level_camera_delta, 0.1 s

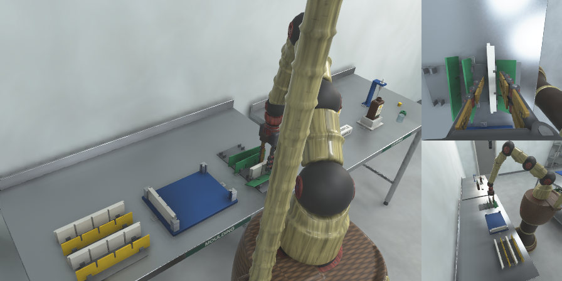R 296 992 1218, 1 100 0, 61 0 -79, 40. Base. Camera 1052, 4 59 81, 100 -6 0

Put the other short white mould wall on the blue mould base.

R501522499 B500500500
